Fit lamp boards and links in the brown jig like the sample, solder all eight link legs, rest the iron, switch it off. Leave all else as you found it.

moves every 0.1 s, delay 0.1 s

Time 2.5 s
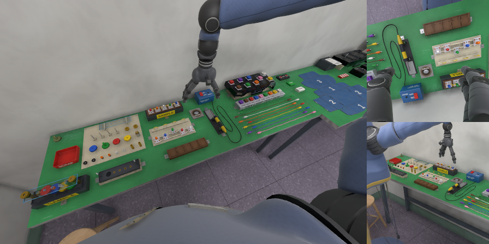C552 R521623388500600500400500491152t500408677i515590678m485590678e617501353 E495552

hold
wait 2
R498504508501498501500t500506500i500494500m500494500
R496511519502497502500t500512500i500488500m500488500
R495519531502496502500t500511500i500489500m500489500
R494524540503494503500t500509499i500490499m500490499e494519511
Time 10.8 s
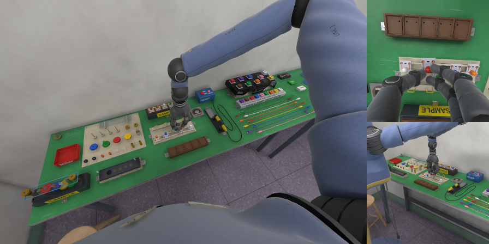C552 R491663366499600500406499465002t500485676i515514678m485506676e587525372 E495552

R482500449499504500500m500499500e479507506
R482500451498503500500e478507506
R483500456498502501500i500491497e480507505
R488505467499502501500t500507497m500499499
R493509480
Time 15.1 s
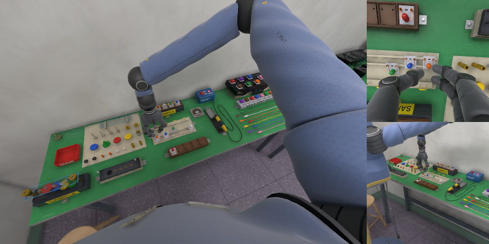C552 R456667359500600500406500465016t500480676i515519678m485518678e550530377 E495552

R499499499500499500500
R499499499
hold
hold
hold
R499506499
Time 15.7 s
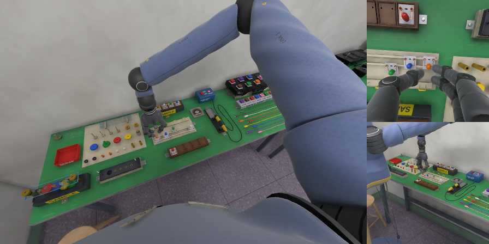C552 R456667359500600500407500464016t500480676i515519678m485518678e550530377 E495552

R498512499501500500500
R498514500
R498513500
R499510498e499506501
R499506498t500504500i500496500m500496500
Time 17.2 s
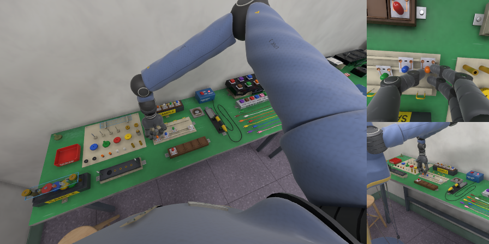C552 R456675359500600500407500464005t500483676i515514677m485508677e548535378 E495552

hold
hold
R500492499
R500483499
R502475498t500504499m500501501
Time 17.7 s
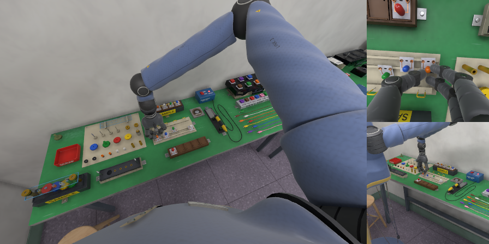C552 R456673359500600500407500464001t500486675i515514678m485505675e549535378 E495552

R507472495t500502499i500497499
R518479489499501500500t500502500i500498500m500499500e521486498
R528491484499502500500t500500502i500500502m500500502e528493499
R521497489i500499502
R506499496t500501502i500498501
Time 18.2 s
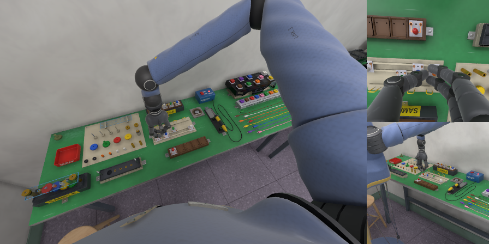C552 R465663355499600500406499465000t500490675i515509677m485506677e558527377 E495552

Rt500499500i500500501
R498499499500500500500t500503499i500498499m500497499
R499491501t500500499i500500499m500499499
R498482504t500496500i500505500m500506500
R494479514500499499500t500490501i500510501m500512500
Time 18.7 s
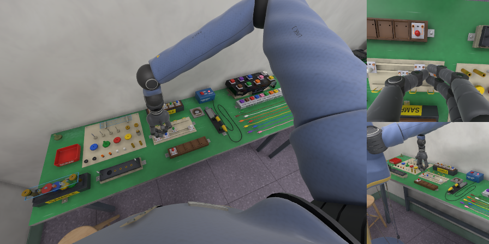C552 R465661355499600500406499465000t500490676i515507677m485506678e560526376 E495552

R489482525t500490501i500510501m500512501
R487487528500499499500e494490498
R490492522
R493495514501499500500
R497497506i500501500
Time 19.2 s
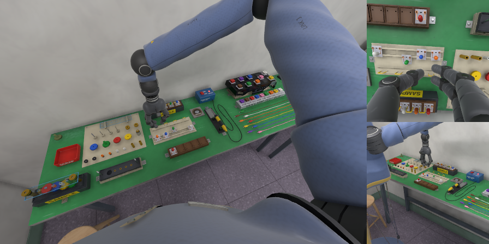C552 R461654367500600500407500464016t500480677i515518678m485518678e558520375 E495552

R499498501
R499499499500500500500
hold
hold
hold
R497506495500499500500
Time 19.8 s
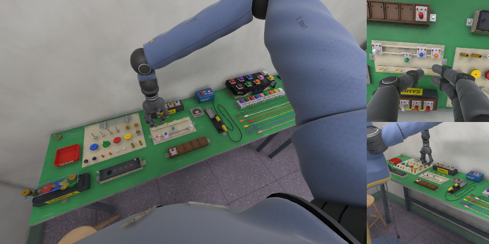C552 R460653368500600500407500463016t500480677i515519678m485518678e557520375 E495552

R494515489500498500500
R491523485500497500500
R490526483501497500500
R493522485501497500500e485515502
R495515488
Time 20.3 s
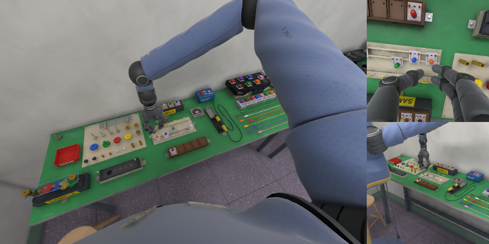C552 R457664362500600500409500459016t500480677i515519678m485518678e552527377 E495552

R497508493500499500500
R498503496
hold
hold
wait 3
R499506499
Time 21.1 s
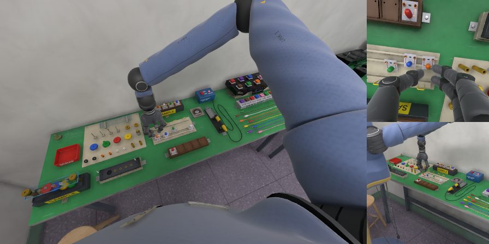C552 R456667360500600500409500458016t500480677i515519678m485518678e549529377 E495552

R499512500
R499513500
R500511500
R500508499
R500505498t500504500i500495500m500495500
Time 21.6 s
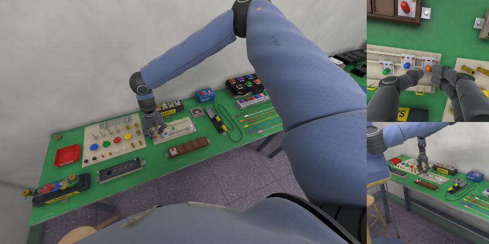C552 R456673360500600500409500458016t500480677i515519678m485518678e548534378 E495552

R499503498t500505500m500494500
Rt500505500i500495500m500494500
Rt500500499i500499501m500494500
Rt500500499i500501500m500494499
Rt500503499i500499500m500498499
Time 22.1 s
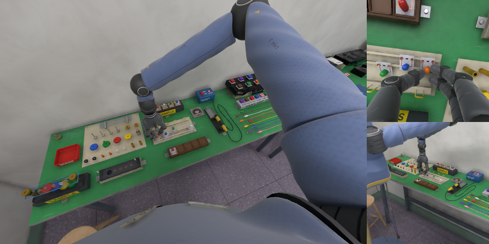C552 R456674360500600500409500458009t500482677i515515678m485513679e548535378 E495552

Rt500507498i500497499m500498498
R500500499i500496499
R500499499t500508498i500495499m500498499
Rt500508497i500494498
Rt500509497i500493498m500498500
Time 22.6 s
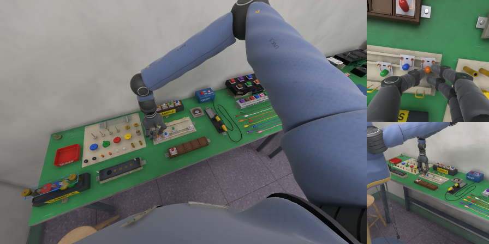C552 R456674360500600500409500458006t500483677i515515678m485508677e548535378 E495552

R499500499m500498499
hold
R499499499
R499492499
R500483499
R503475497i500492497m500499500e507482498
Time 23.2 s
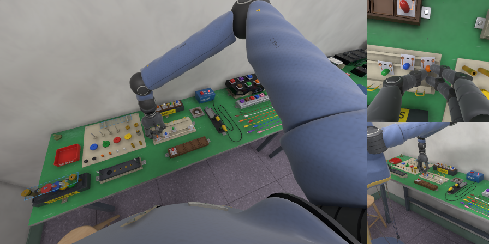C552 R456672360500600500409500458000t500489675i515512678m485505676e548534378 E495552

R507473494500501500500t500503499i500496499e513480498
R517480490500502501500e522487498
R522492488499502500500t500500502i500500502m500501502
R513497493i500499502
Rt500497501i500503501m500503501
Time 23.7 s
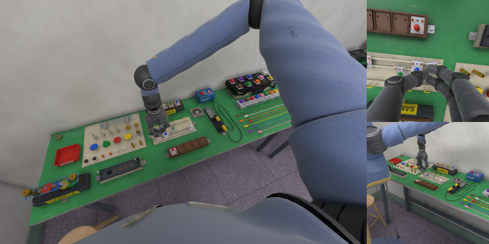C552 R463663356499600500408499460000t500491675i515508677m485506677e556527377 E495552

R498500499t500502499i500499499m500498499
R498500499500499500500t500503499i500498499
R497501500500497500500t500499500i500501500m500502500
R495503502500494500500t500492501i500508501m500509501
R492506503501492499500t500489501i500511501m500512501
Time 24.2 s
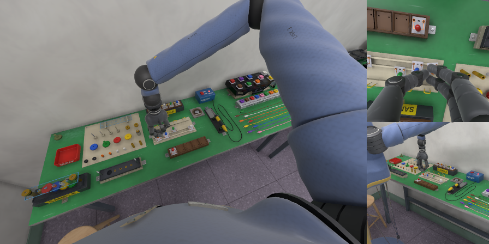C552 R463664356499600499410499457000t500490676i515508677m485507677e557527377 E495552

R491507503501492499500t500491501
R492505502500493500500
R495503501500495500500i500502500
R498501500
hold
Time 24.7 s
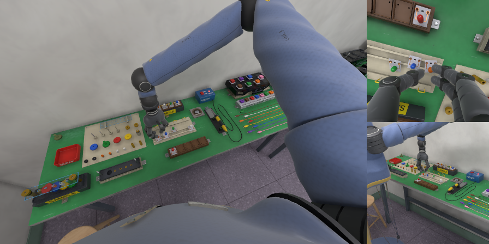C552 R460667358500600500416500446016t500480677i515518678m485518678e552528377 E495552

hold
hold
R499500499500499500500
hold
R499499499
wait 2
R495505501
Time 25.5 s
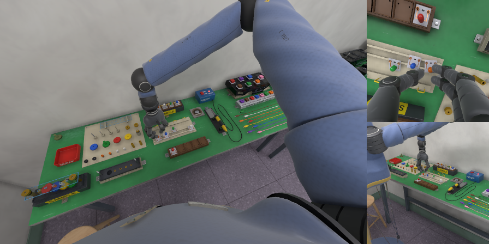C552 R459667358500600500416500446016t500480677i515518678m485518678e552529377 E495552

R491510503501501500500
R491513503
R495513501
R498510500e498507501
R499506499t500505500i500496500m500496500e500504501
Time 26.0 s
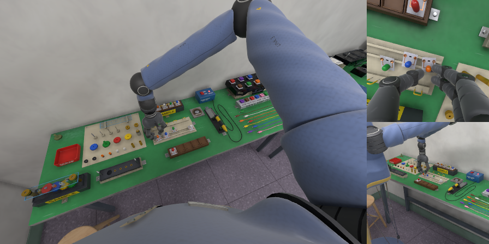C552 R457674360500600500416500446016t500480677i515518678m485518678e549533377 E495552

R499503499i500495500m500495500e501503501
Rt500506500m500495500
R499501499t500501500i500501500m500495500
Rm500495500
Rm500495500
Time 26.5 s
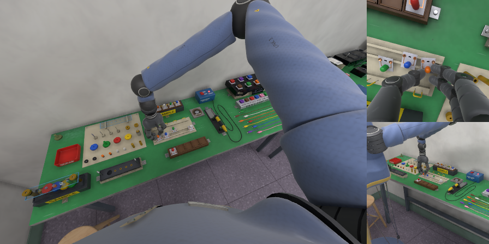C552 R456675360500600500416500446008t500483677i515516678m485512678e548534378 E495552

R499500498t500502499m500500499
Rt500505498i500498500m500499499
R499499498t500508497i500496499m500497498
Rt500509496i500495498m500496498
Rt500508497i500494498
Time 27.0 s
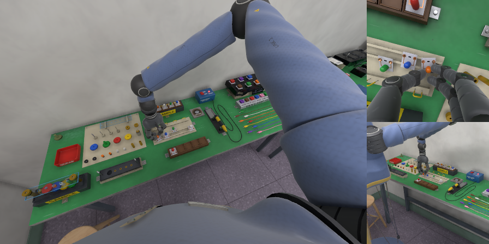C552 R456675360500600500416500446004t500485676i515516678m485508677e548534378 E495552

hold
Rt500507498i500493498
Rt500505498i500494498
Rt500503499i500495499m500502501
R499495499t500502499i500496499
R499487499
R500479498m500501501
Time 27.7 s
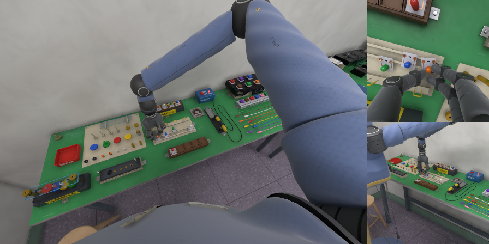C552 R456674360500600500416500446003t500486677i515516678m485507676e548534378 E495552

R503473497500501500500
R512475493500503500500
R524486486499505501500t500503499i500496499e527491498
R534495482499507501500i500495499m500499500
R539498479499509500500t500504498i500495498
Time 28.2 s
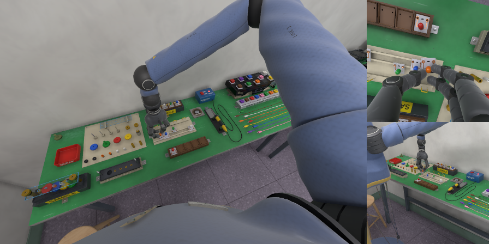C552 R464663355499600500413499451004t500486676i515516678m485508677e556526377 E495552

R541499477499509500500m500499499
R541499476499509500500i500494498m500499499e542502497
R539501477498509500500t500505498m500499499e538503495
R533504481498508500500m500499500e533506495
R524509486499505500500i500493498m500499500
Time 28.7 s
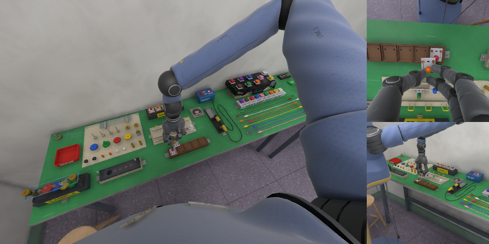C552 R486664344497600499406497467002t500486676i515516678m485507676e577526375 E495552

R513513492500503500500t500506498i500492497
R504512497m500499499
R500506499499500499500
R500502498
hold
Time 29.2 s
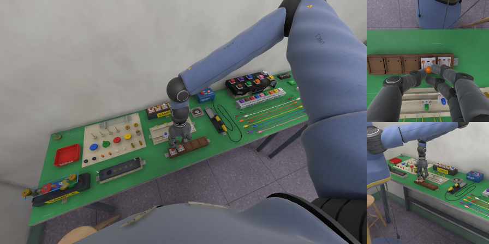C552 R491669341497600498404497471001t500487676i515516678m485505675e583532374 E495552

hold
hold
hold
hold
R499503500502502500500
R500506500503503499500
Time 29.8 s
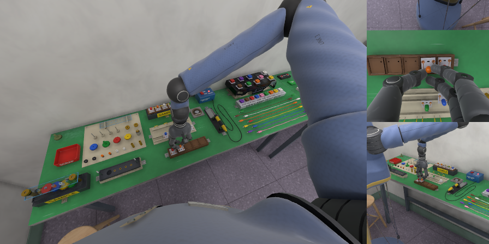C552 R492669341497600498404497471001t500487676i515516678m485505675e583532375 E495552

R500505499
R499503499
hold
hold
hold
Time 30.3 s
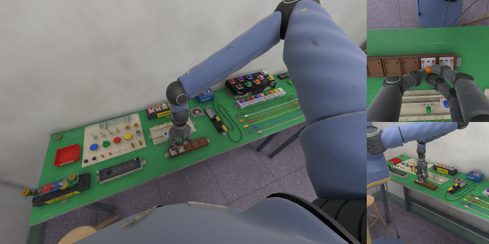C552 R492672341498600500404498473001t500487676i515516678m485505675e581534375 E495552

R499500499t500504499i500494498
Rt500501499i500498499
Rt500499500i500501500m500501500
Rt500498500i500502500m500503500
Rt500497500i500502500
hold
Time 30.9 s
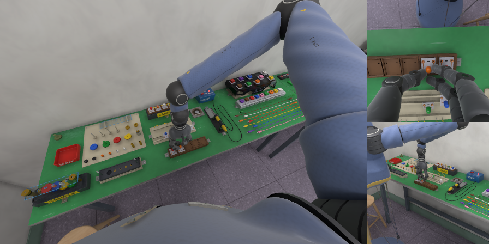C552 R492672341498600500404498473004t500485676i515518678m485507675e581534375 E495552

hold
R500489499t500496501i500501500m500503500
R500479501t500495501i500499500e507482496
R503477509m500506501
R508483520500499500500i500499500m500507502
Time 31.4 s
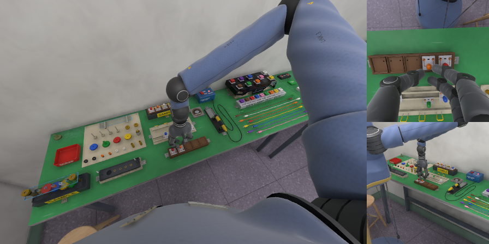C552 R492666342498600500404498473011t500481676i515518678m485510675e582530374 E495552

R513490533500497499500i500501500m500506502
R517495543500496499500i500501500m500504502e528493492
R519496548500496499500m500503501e527493491
R519496547501496499500e524495492
R518498544501497499500e521497493
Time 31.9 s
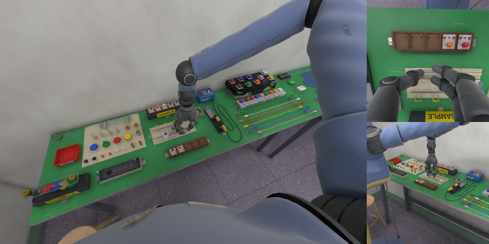C552 R501662364499600500405499467016t500480677i515518678m485518678e595524370 E495552

R516500539501497499500
R511507526
R505512514501499500500
R501510505
R499505501
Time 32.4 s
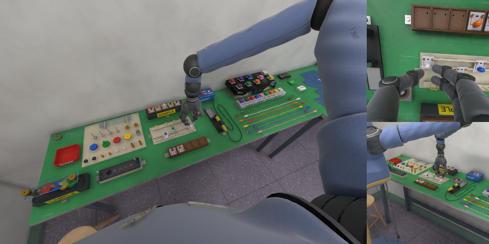C552 R508666379500600500407500464016t500480677i515519678m485518678e601525368 E495552

hold
R499499498
hold
hold
hold
R499506499500500499500
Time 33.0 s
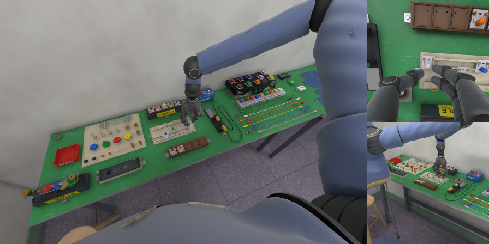C552 R507667379500600501407500464016t500480677i515519678m485518678e601526368 E495552

R499512499
R499514499
R500513499500499500500e499508502
R500509499
R499504499t500504500i500496500m500496500
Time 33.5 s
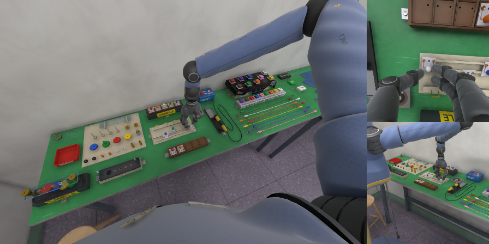C552 R508673379500600500407500463016t500480677i515519678m485518678e599530370 E495552

R499502498t500505500i500495500m500495500
R499501499t500505500
Rt500501500i500501500m500495500
Rt500500499m500495500
Rm500495500
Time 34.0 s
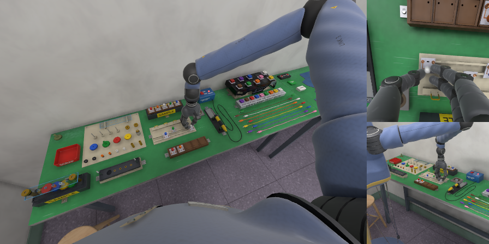C552 R507674380500600500407500463009t500483677i515515678m485514678e599531370 E495552

R500499499m500495500
Rt500503499i500499500m500499499
Rt500506498i500497499m500499498
R499498499
Rt500505498m500499499
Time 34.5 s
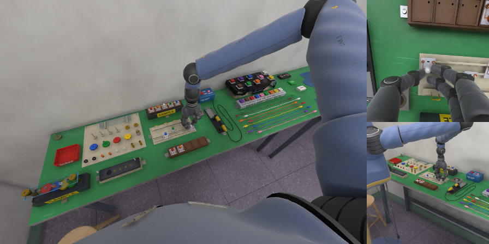C552 R508674379500600500407500463006t500483676i515516677m485508677e599531370 E495552

Rt500504499i500496499
R499499499t500503499
R499497499
R499490499
R499481498
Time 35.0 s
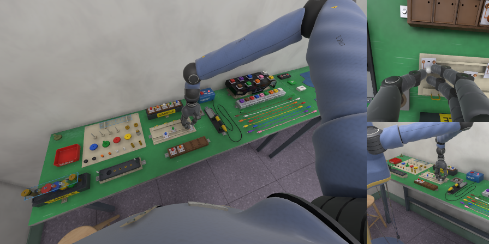C552 R508674379500600500407500463003t500486675i515516677m485507676e599531370 E495552

R498474494
R497473488500501500500e503485496
R495482474499502500500e503488497
R493492460499502500500e499498500
R492498452499503500500e498505502
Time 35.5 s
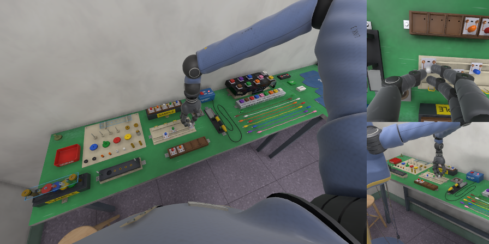C552 R507664376500600501407500464003t500486675i515516677m485507676e600524368 E495552

R492499451499503501500e497505502
R493502453498503501500e495508503
R494504460498503501500t500503499i500495498m500499500e494510504
R495510472t500504499
R497514486
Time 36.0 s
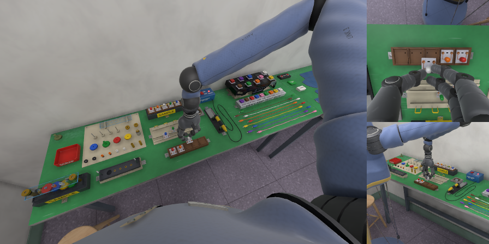C552 R503664349498600499405498470003t500486675i515516677m485507676e597526370 E495552

R499512494i500494498m500499500
R500505499
Rm500499500
R499499498
hold
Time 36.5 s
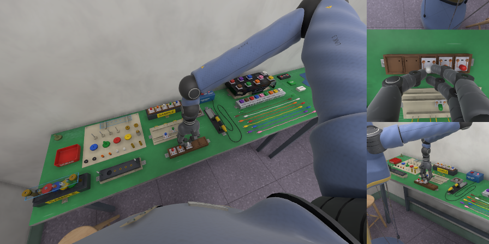C552 R503670346498600498405498470002t500486676i515516677m485506676e595531371 E495552

hold
hold
R499503499
R499507498501499500500
R499506498
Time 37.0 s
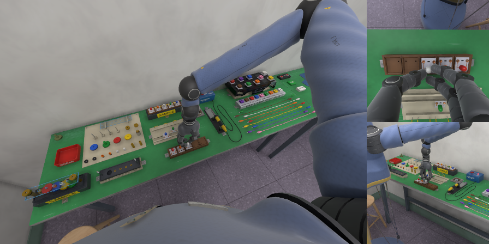C552 R503671345498600498405498470002t500486676i515516677m485506676e595532372 E495552

R499502499
R499500499
Rt500505498i500493498m500499500
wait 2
R499500499t500502499i500497499
R499501499t500499500i500500499m500501500
Rt500498500i500502500m500502500
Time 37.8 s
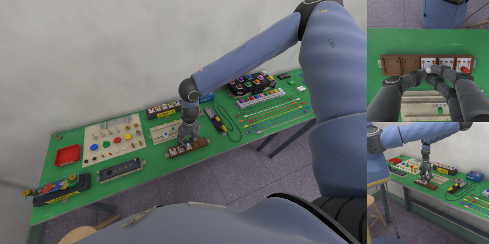C552 R503672345498600499405498469001t500486676i515516677m485505676e595534372 E495552

Rt500498500i500503500m500503500
hold
hold
Ri500502501
R499499498t500496501i500504501m500503500
R499490499i500505501
